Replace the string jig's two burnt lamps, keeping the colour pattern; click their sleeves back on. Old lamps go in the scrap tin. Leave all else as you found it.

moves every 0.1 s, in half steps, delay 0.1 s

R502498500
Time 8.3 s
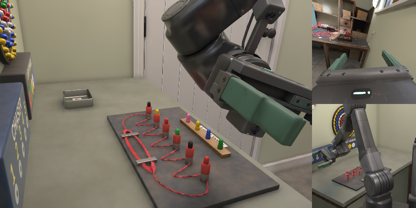C521 R533521286525507403409467474110e570437342

B498498500
B492493500
B483486500
R503498504 B475479500
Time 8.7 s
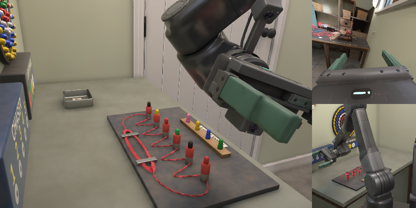C521 R533521290525507403409468474110e570437346

B468473500
B461467500
B456463500
B452460500
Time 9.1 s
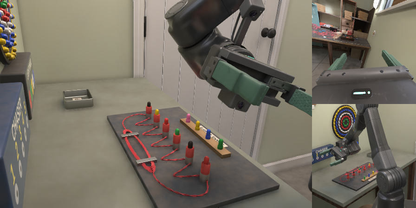C521 R535521311525507403409468474110e572437367

B450458500
B448456500
B448456500
B449457499
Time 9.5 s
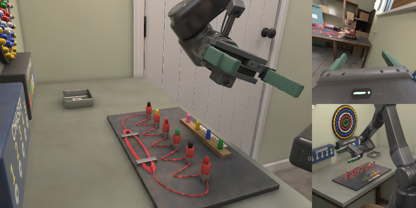C521 R538521340525507403409468474110e574437396

B451459499
B455463500
B461467500
B468472500
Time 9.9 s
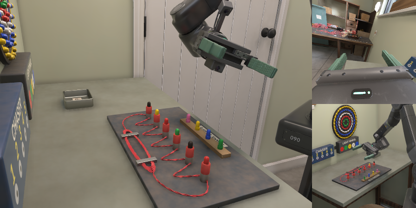C521 R540520365525507403409467474110e577437421

B475478500
B482485500
B490492500
hold
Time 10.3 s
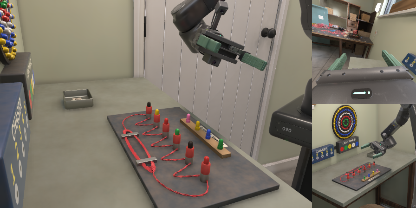C521 R541520376525507403409467474110e578437432

hold
hold
hold
hold
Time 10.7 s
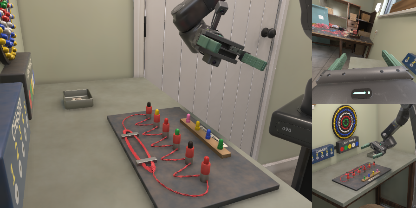C521 R541521375525507403409468474110e577437431

hold
hold
R498508498509508495494
R492516497517516492487
R488522496523522491500
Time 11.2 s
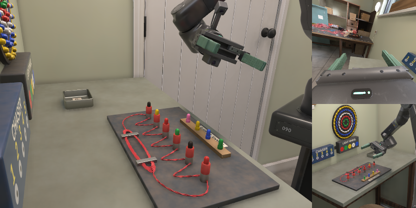C521 R540522375522510403407471476110e579436432

R488524498526524489479
R488524498528524488500
R488524498528524488493
R486524496526524489500
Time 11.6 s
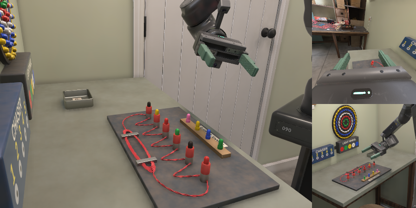C521 R537527375507528404402482488082e586432431

R488524498526524489493
R488526500528524490500
R488526500528524488492
R488526500526524487500
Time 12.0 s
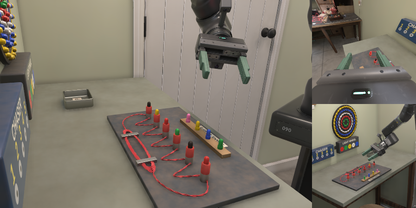C521 R534533375493546411400492503067e593429429

R490524501526524487493
R490524501528524490500
R490524501528524490493
R490524503528524488500
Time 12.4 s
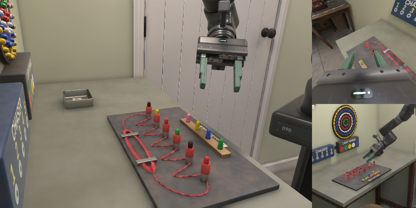C521 R531538375484563424402499520053e599427425

R489524505526524487492
R490524503526526489500
R490524503528526490493
R492522503528524490500
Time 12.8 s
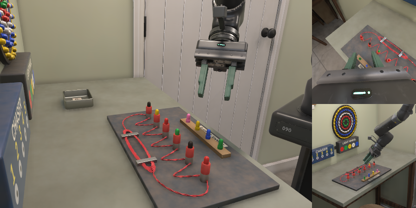C521 R528544376478578441407502537038e602426421

R491522505526524487494
R491522505524524489500
R494518503521520491500
R498510502513512496500
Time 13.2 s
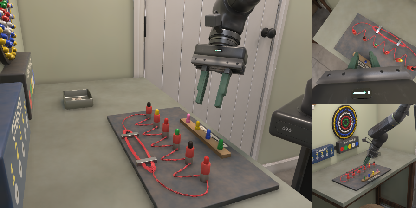C521 R526549377476589460415501553032e601428415

R500502502
hold
hold
hold
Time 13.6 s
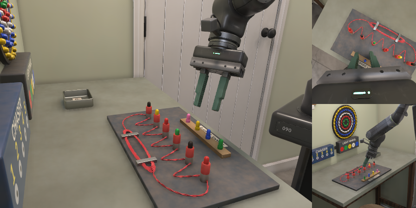C521 R526549377476590464417500556032e601428415

hold
hold
R504498501
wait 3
R497504492
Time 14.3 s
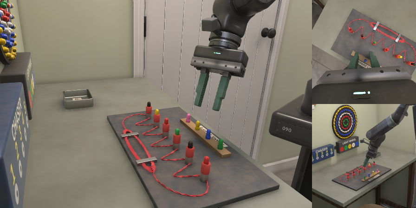C521 R526549377476590464417500556032e601428415

R491512481
R479522463
R471532448
R470544441
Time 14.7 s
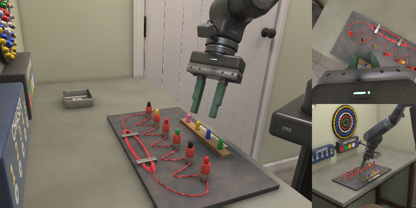C521 R522554369476590465417500555032e595431409

R471550446
R477550461
R485546476
R492536487
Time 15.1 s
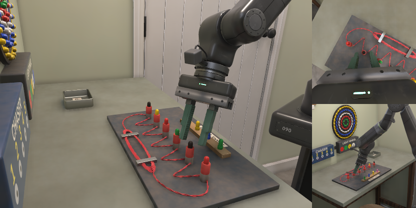C521 R516565360476591465417500555032e585438400

R495524493
R500512498
R502502500
hold
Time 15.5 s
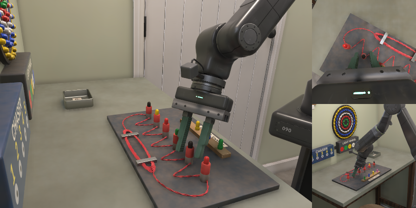C521 R516568359476590464417500555032e583441398

R502498500500500500468
hold
hold
hold
hold
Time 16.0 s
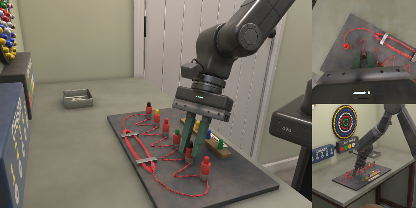C521 R516568359476590464417500555016e583441398

hold
R502488500
R502478500
R502462500
R502456500
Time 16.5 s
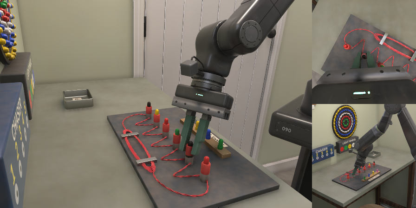C521 R516564359476590464417500555016e585439400

R502462500
R500466500
R502478500
hold
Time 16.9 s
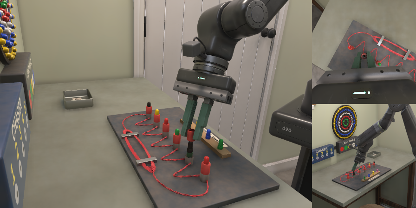C521 R516558359476590464417500556016e589436402

hold
hold
R507498509
R513500520
R523506537
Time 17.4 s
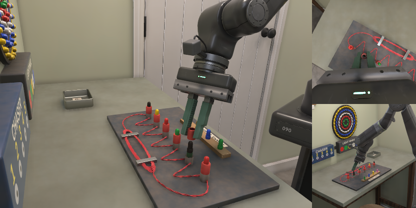C521 R516558360476590464417500555016e589435403

R530516546
R527536538
R517554522
R507556509
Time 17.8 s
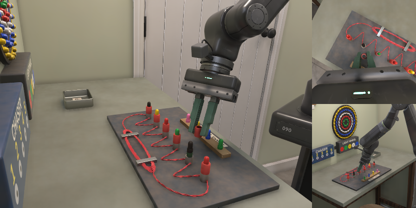C521 R521563368476590464417500555016e587436404

R504542503
R502528502
R502518502500500500514
R502508500
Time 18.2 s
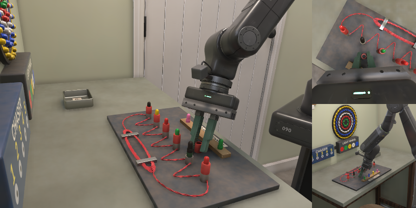C521 R522572369476590465417500555016e583439402

hold
hold
hold
hold
R497490494
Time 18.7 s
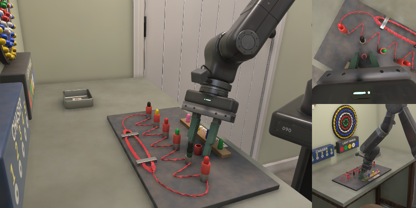C521 R522573369476590465417500555030e582440402

R490480483
R482470469
R477464463
R478472467
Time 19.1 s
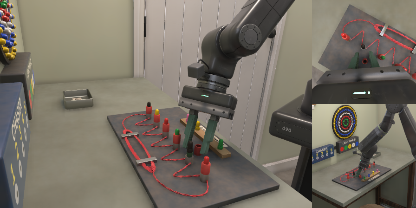C521 R518567363476591465417500555030e584439401

R483486476
R492496487
R499498496
hold
